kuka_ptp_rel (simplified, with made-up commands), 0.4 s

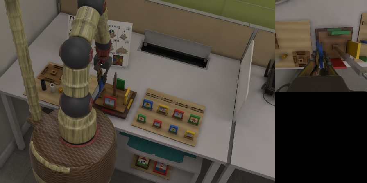R joints -26 10 52 92 0 26 8, 461 207 151, -1 0 -100, 29 -96 0, 11. Torso joints 314. Base. Camera -556 -586 1454, 60 33 -73, 56 -82 9

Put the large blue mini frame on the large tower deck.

PTP_REL {A1 -0.14, A2 0.95, A3 0.30, A4 -0.42, A5 -0.25, A6 -0.51, A7 0.93}
GRIP(0.1)
